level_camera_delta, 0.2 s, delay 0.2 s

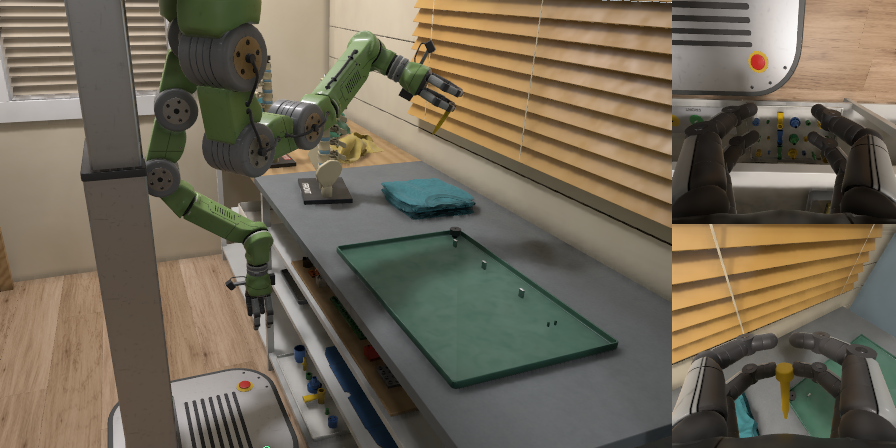R 293 244 1330, 87 41 -27, -26 -9 -96, 10, tips 18 -13 130, 18 13 131, -18 15 131, -18 -15 131. L -208 887 1404, 0 100 0, -35 0 94, 59, tips 18 38 146, 18 -38 147, -18 -38 146, -18 38 147. Base. Camera 1320, 1 39 92, 100 -2 0

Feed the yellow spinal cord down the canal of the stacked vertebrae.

R436453595498483481501t500500500i500501499m500486493r500513493 L500500500500500500501t500500500i500499500m500500500r500500500 B500500500
